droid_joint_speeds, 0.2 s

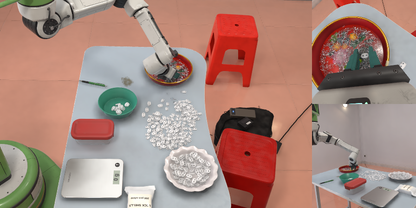R joints 1 91 121 98 -41 -76 60, 809 -283 27, 71 3 -70, 4 -100 0, 29. Torso joints 308. Camera -227 -1106 1182, 52 46 -72, 70 -72 4

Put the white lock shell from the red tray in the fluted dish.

[0.00, 0.00, 0.00, 0.00, 0.00, 0.00, 0.00, 0.83, 0.000]
